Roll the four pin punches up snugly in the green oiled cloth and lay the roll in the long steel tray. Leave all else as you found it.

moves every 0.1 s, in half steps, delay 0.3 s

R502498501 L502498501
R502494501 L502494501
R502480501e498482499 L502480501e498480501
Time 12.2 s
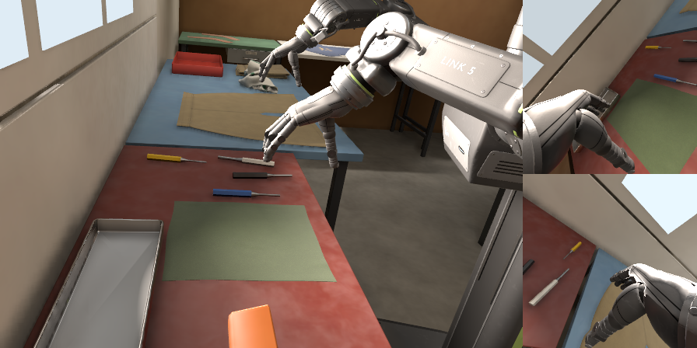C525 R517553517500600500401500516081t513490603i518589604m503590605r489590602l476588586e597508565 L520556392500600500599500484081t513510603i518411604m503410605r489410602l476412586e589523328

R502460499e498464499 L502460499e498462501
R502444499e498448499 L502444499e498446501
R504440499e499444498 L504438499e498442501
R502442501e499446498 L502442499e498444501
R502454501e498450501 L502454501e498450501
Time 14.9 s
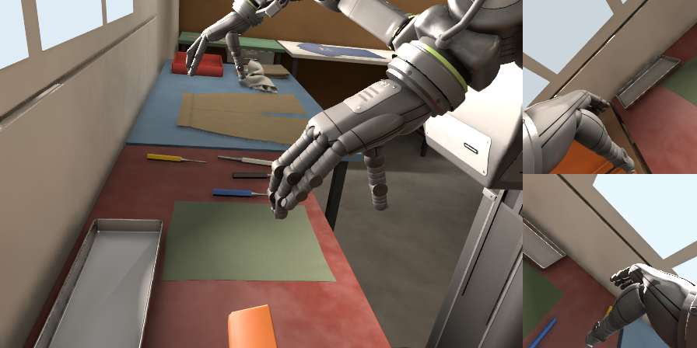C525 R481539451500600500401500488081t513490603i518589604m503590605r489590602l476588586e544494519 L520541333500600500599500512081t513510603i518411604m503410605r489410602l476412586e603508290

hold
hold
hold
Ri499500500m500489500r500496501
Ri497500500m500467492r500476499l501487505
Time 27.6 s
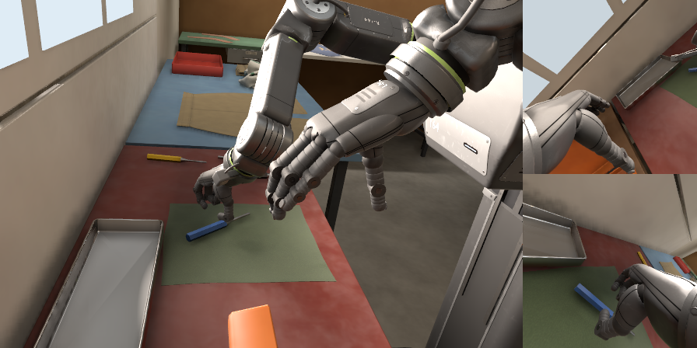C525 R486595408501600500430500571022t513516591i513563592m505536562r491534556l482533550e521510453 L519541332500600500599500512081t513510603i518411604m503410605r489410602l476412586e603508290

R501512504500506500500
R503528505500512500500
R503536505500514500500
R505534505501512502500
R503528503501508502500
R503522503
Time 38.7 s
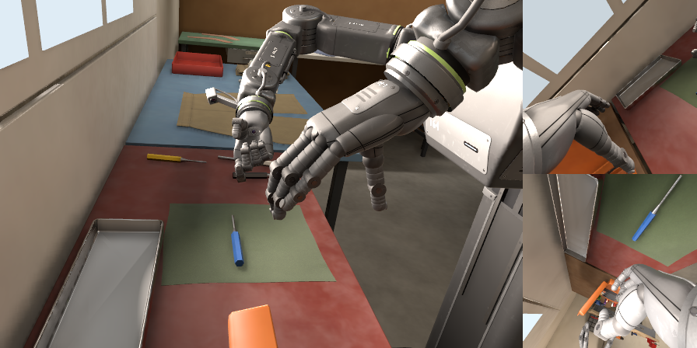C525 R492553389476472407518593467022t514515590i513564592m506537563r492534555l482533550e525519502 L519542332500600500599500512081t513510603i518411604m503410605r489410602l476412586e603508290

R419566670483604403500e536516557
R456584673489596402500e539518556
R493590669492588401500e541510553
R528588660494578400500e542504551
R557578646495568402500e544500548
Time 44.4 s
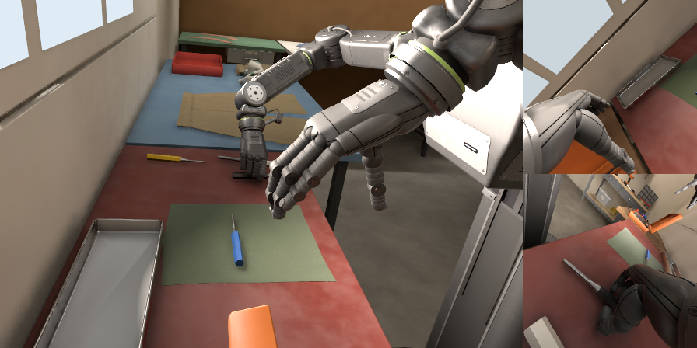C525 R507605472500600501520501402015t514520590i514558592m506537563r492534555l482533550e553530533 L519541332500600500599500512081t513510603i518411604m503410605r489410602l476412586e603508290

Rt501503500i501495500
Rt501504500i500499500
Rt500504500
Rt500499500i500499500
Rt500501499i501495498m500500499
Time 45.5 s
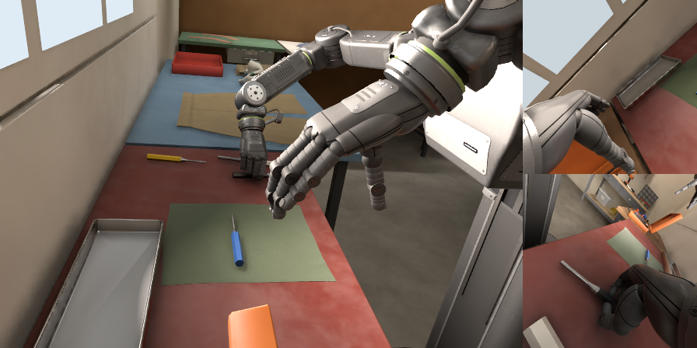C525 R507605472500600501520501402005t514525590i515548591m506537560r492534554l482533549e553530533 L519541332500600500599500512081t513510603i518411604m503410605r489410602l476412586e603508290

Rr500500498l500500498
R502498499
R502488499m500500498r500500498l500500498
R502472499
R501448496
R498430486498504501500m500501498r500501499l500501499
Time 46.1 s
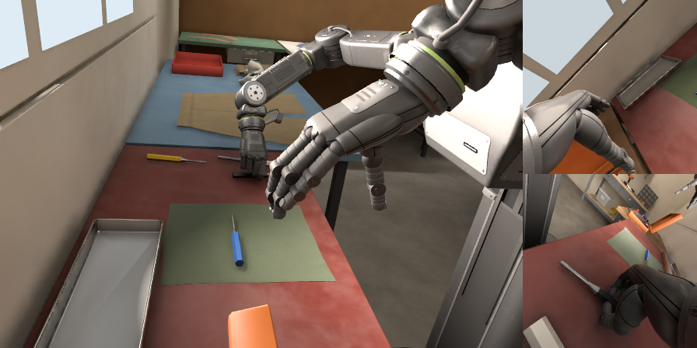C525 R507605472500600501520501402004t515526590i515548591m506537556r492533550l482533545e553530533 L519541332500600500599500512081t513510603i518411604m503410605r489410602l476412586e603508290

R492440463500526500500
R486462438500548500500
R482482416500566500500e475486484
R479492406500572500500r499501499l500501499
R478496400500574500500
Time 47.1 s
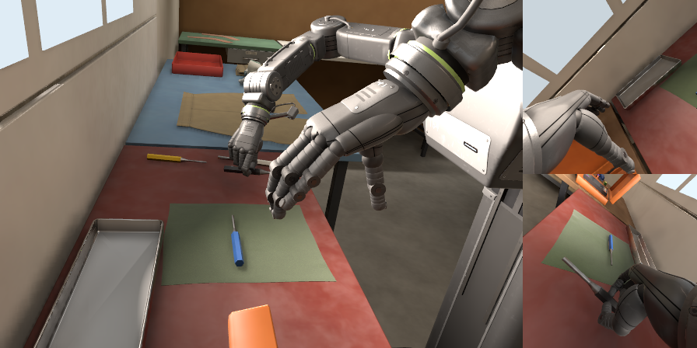C525 R501594450502600502464503407004t515526590i515548591m506538553r491535547l482535543e546523529 L519541332500600500599500512081t513510603i518411604m503410605r489410602l476412586e603508290

R475496397499576504500e429538397
R477496398499576504500e432536383
R479498404499572504500e439526378
R483502411499568502500e448516373
R487514433501552502500e462500394
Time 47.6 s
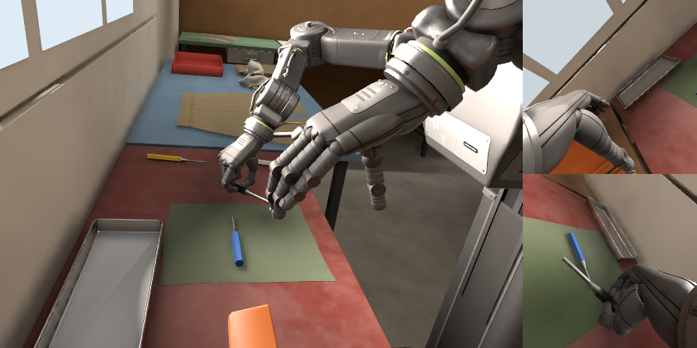C525 R496593428502600501420502440004t515526590i515548591m506538553r491535547l482535543e532528513 L519541332500600500599500512081t513510603i518411604m503410605r489410602l476412586e603508290

R492526454501534502500e474494418
R496538478501518502500e486494446
R500542492e494506469
R502536499e498510484
R503528503
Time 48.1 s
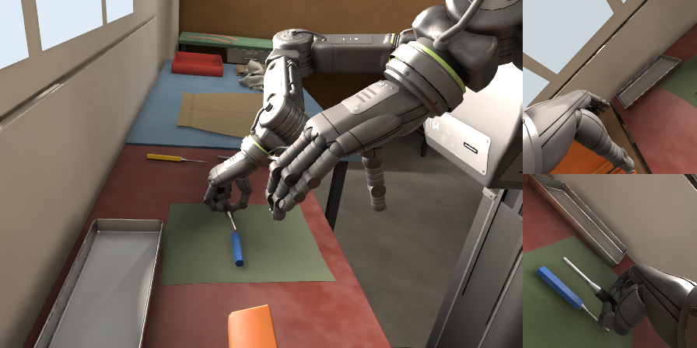C525 R492595411501600500402501481004t515526590i515548591m506538553r491535547l482535543e521531489 L519542332500600500599500512081t513510603i518411604m503410605r489410602l476412586e603508290

R502514501
hold
R501500502
hold
hold
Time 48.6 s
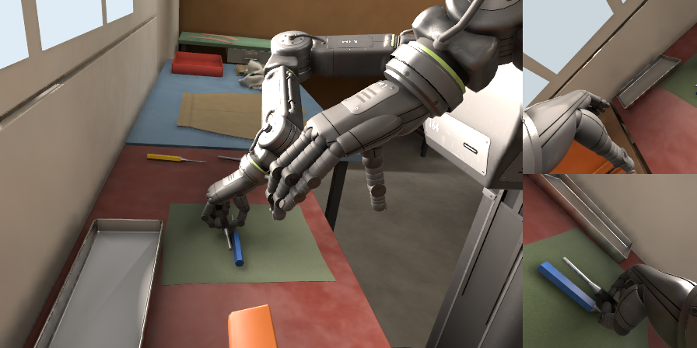C525 R492603409501600500401501485004t515526590i515548591m506538553r491535547l482535543e521533485 L519542332500600500599500512081t513510603i518411604m503410605r489410602l476412586e603508290

hold
hold
R503498503
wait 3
R501498502t501506497i501496498r500501500
R499498502t500502499i500498499
R499496502t500499500i500501500r500499500
R499492502t500498500i500501500r500499500
R498484501t500498500i500502500
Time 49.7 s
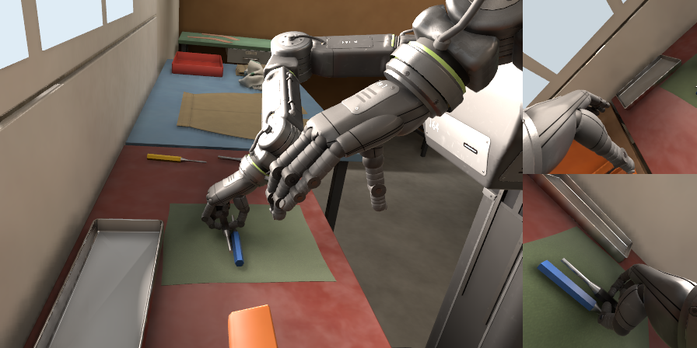C525 R492603410501600500401501485004t515526590i515548591m506538553r491535547l482535543e521533485 L519542332500600500599500512081t513510603i518411604m503410605r489410602l476412586e603508290

R499472502t499496500i499506500m500499502r500500501l500500501
R501450510500496500500t499492500i499511500m500499505
R505434526500490500500t499491501i498512500m500498506r500499505l500499503
R511442567500470500500i499509500m500499506r500499504l501498505e522456585
R521462610500452500500t500497500m500500505e548458636
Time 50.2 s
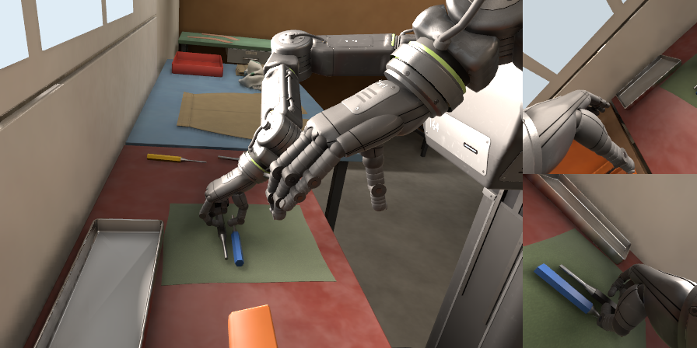C525 R491601410501600500401501485009t515523590i515551592m506538553r491535547l482535543e521532485 L519542332500600500599500512081t513510603i518411604m503410605r489410602l476412586e603508290

R527480644500438500500r500500502l500500502e575462666
R531488657499432498500t500500499r500500502l500500501e600466666 Le498498501
R532494659499430498500l500500501e614466650
R531498657499430498500r500500502l501499502e621468630
R528502654499430498500l500500501e621492607
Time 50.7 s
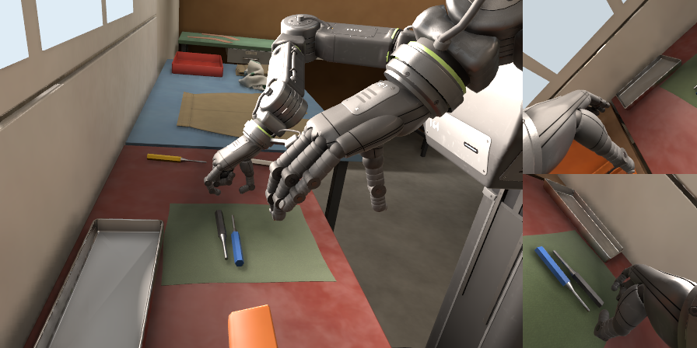C525 R493591425500600501408500461023t514515591i514563592m506536561r492534552l482533548e528523506 L519542332500600500599500512081t513510603i518411604m503410605r489410602l476412586e603508290

R526506653499432498500r500500502l500500501
R524512653498432499500r500500501
R524516653498432501500
R523516641498436501500
R523516626498442499500
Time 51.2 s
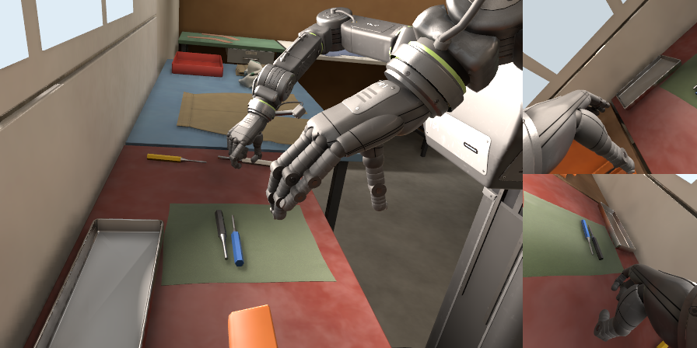C525 R500591459501600502440502420023t514515590i514564592m506536562r492534555l482533549e553519534 L519542332500600500599500512081t513510603i518411604m503410605r489410602l476412586e603508290

R517512597498454499500
R514510569499468498500
R508506539502482499500
hold
hold
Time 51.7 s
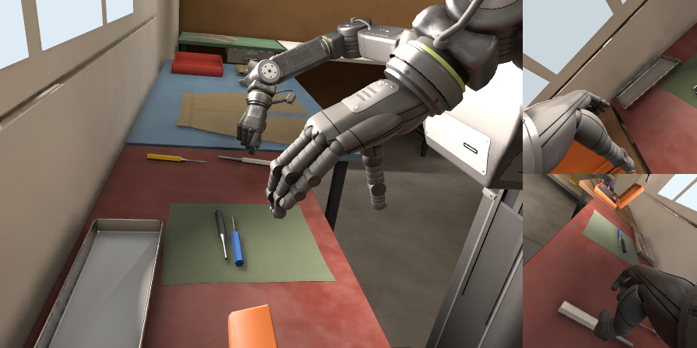C525 R504594488500600500481500402023t514515590i514564592m506536562r492534555l482533550e568524542 L519541332500600500599500512081t513510603i518411604m503410605r489410602l476412586e603508290

hold
hold
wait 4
R502514499500506500500
R502528501500512500500
R502538501500514500500
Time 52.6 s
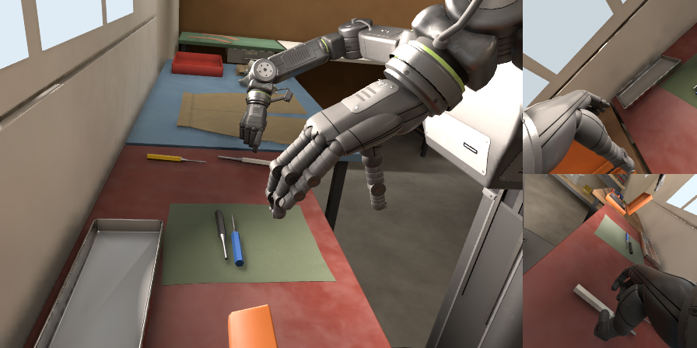C525 R505595493500600500489500401023t514515590i514564592m506536562r492534555l482533550e569524542 L519541332500600500599500512081t513510603i518411604m503410605r489410602l476412586e603508290

R501536504500512500500
R502530501500508500500
R502522501
R502518499e489498497
R502516499
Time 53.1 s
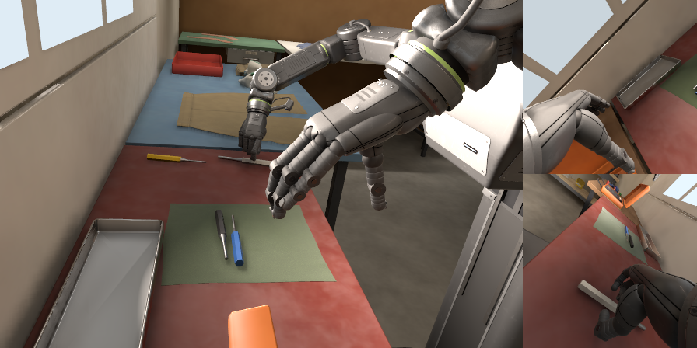C525 R505601494501600500481500402023t514515590i514564592m506536562r492534555l482533550e568525542 L519541332500600500599500512081t513510603i518411604m503410605r489410602l476412586e603508290

R500510500
hold
R502500499
hold
hold
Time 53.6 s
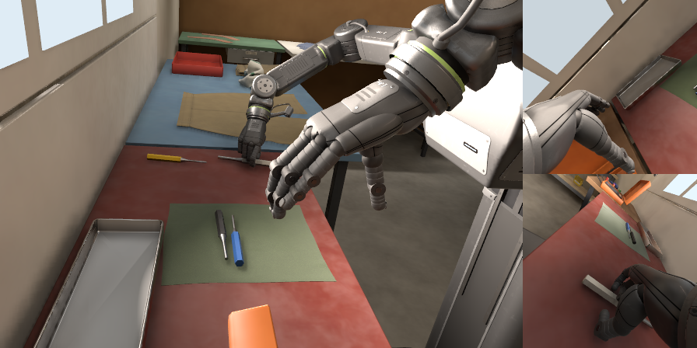C525 R505605494501600500480500402023t514515590i514564592m506536562r492534555l482533550e567525541 L519541332500600500599500512081t513510603i518411604m503410605r489410602l476412586e603508290

Rt500504500i500495500
hold
Ri500495500
Rt501502500i501495500
Rt501502500i501495500
Rt501503500i501495500
Rt500503500i500501500
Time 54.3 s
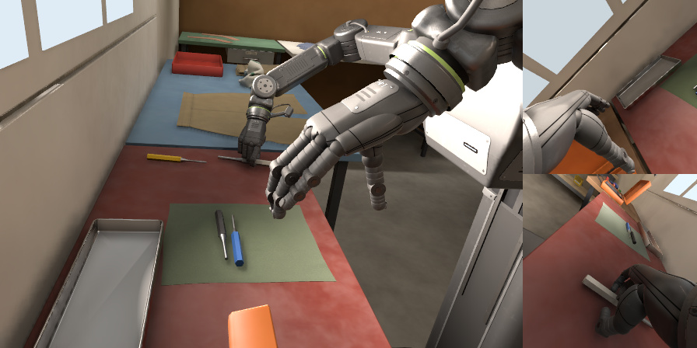C525 R505605494501600500480501402017t514518590i514559592m506536562r492534555l482533550e567525541 L519541332500600500599500512081t513510603i518411604m503410605r489410602l476412586e603508290

Rt500504500i500502500
Rt500504500
Rt500504500
Rt500503500
Rt500503500
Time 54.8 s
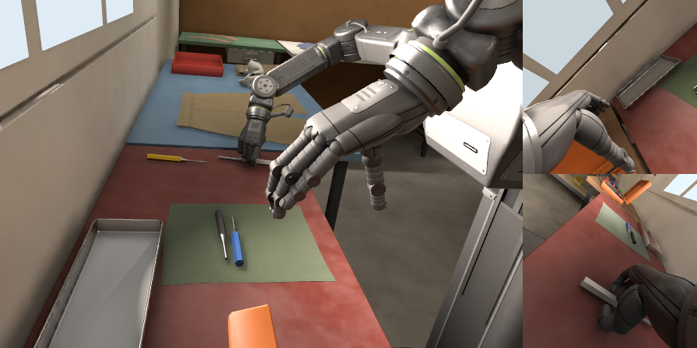C525 R505605494501600500480501402011t515523590i515556592m506536562r492534555l482533550e567525541 L519541332500600500599500512081t513510603i518411604m503410605r489410602l476412586e603508290

hold
Rt500502500
Rt500498500i500499500
Rt500499499i500497499r500500499
Rt500503498i500494498m500500498r500500498l501500498
Rt501506497i501492497m500500497r500500497
hold
Rt501506498i501494498m500500497r500500498l501500498
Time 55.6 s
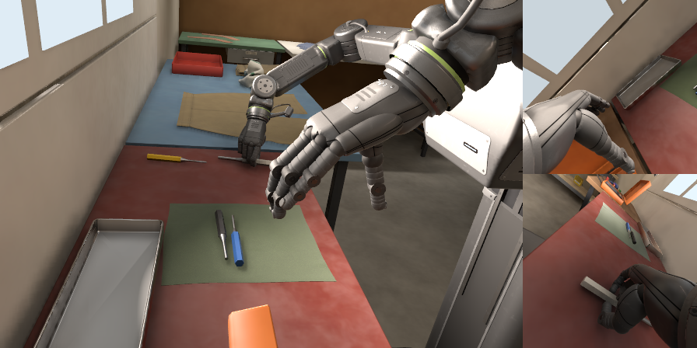C525 R505605494501600500480500402008t515526590i515556592m506536562r492534555l482533550e567525541 L519541332500600500599500512081t513510603i518411604m503410605r489410602l476412586e603508290

Rm500500497r500500498
Rr500500498l500500498
Ri501494497m500500497r500500498l500500498
Rt500506498i501493497r500500498
hold
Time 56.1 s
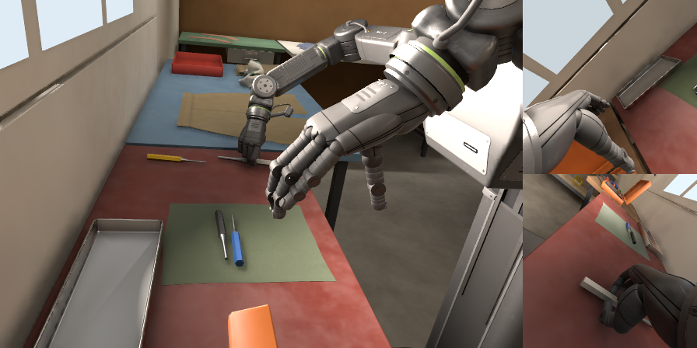C525 R505605494501600500480501402003t515528589i515552591m506536557r492533552l483533547e567525541 L519541332500600500599500512081t513510603i518411604m503410605r489410602l476412586e603508290

Rt501506498m500501498r500501498l500501498
R502494499
R502482499
R501462498
R500436492500502500500t500507497i501493497r500501499l500501499
R495432464500512500500
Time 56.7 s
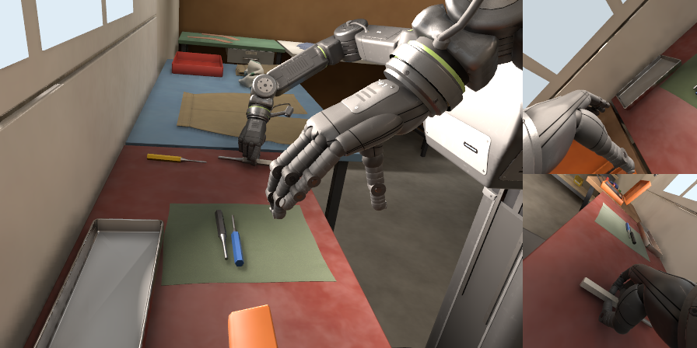C525 R505605494501600500480501402003t515529590i515552591m506537553r492534548l482534544e567525541 L519541332500600500599500512081t513510603i518411604m503410605r489410602l476412586e603508290

R487448419500530500500
R483474378500546500500
R478488355501556502500r499501499e432482470
R479496348499556502500e415486458
R480496344499556502500
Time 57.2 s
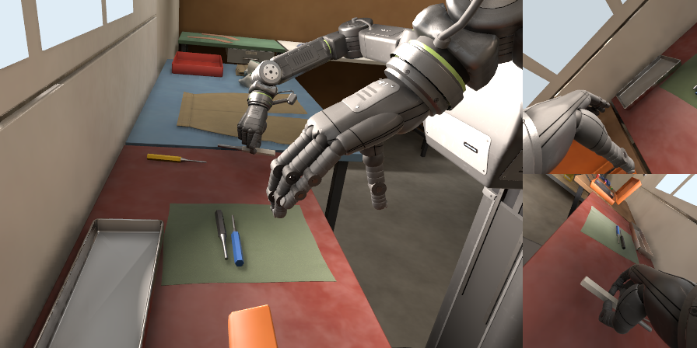C525 R504594486501600501470501405003t515529590i515552591m506537553r492535547l482535543e569524542 L519541332500600500599500512081t513510603i518411604m503410605r489410602l476412586e603508290

R480496344497556503500
R479494342497558503500
R478496345497558503500
R478496345497558503500
R478498345499558504500e398536355
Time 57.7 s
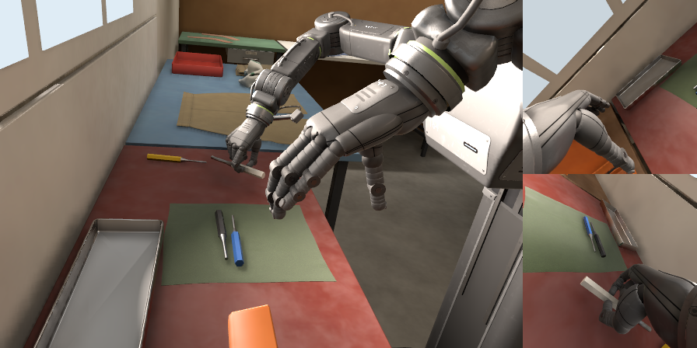C525 R499594453502600502433503425003t514529590i515551591m506537553r491536547l482535542e550521532 L519541332500600500599500512081t513510603i518411604m503410605r489410602l476412586e603508290

R480498344499558504500e407524334
R479498348501556504500e423516324
R481498356499552502500e443510329
R484506378501544502500e463504344
R491520409501534502500e480496375
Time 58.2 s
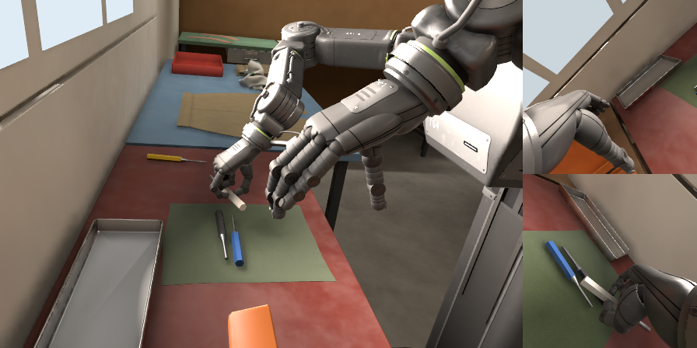C525 R493593419501600501408501461003t514529590i515551591m506537553r491536547l482535542e527528505 L519541332500600500599500512081t513510603i518411604m503410605r489410602l476412586e603508290

R494532446501522502500e492500413
R498542478e498510453
R500540494
R502534501
R502522501
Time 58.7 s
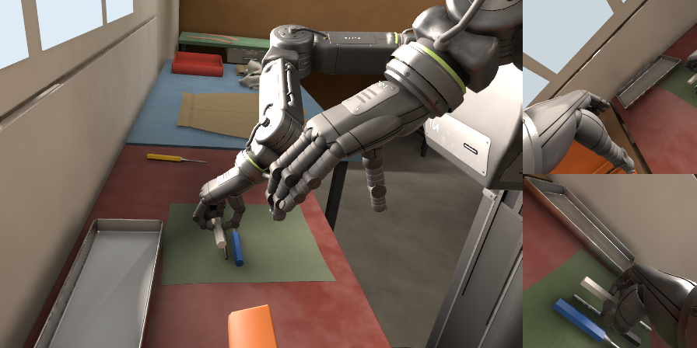C525 R490597397501600501401501487003t514529590i515551591m506537553r491536547l482535542e519528474 L519542332500600500599500512081t513510603i518411604m503410605r489410602l476412586e603508290

hold
R502502501
hold
hold
hold
